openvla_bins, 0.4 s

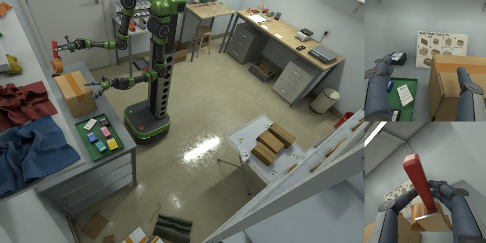R -1001 -567 1586, -75 42 -52, -65 -30 69, 16, tips 0 -18 144, 12 13 145, -12 18 146. L -653 -216 1426, -81 48 -34, -59 -67 45, 126, tips 0 75 146, 12 -74 147, -12 -74 147. Base. Camera 1333, 16 -61 -77

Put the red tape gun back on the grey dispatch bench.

101 133 152 131 104 165 2 128 128 128 128 128 128 128 128 128 129 188 138 128 122 135 255 128 128 128 128 128 128 128 128 128 128 128 128
